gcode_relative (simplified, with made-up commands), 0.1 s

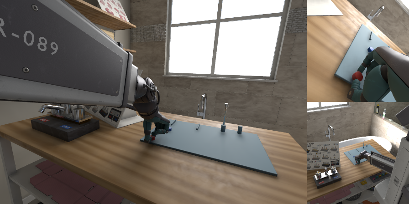R 635 130 11, 0 1 -100, 100 4 0, 3, tips 18 30 104, 19 62 105, 7 34 83, -8 30 74, -18 31 66. Base. Camera 201 -141 273, 83 52 -22, 54 -84 3

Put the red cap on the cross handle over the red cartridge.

G91 G1 X-1.9 Y7.4 Z10.7 A0.0 B0.0 C0.5 S0.5
M100 (thumb) 0.0 1.0 0.1
M100 (index) 0.2 -1.1 -0.1
M100 (middle) 0.0 -0.6 -1.2
M100 (ring) 0.0 -0.4 -1.2
M100 (little) 0.1 0.1 -1.3
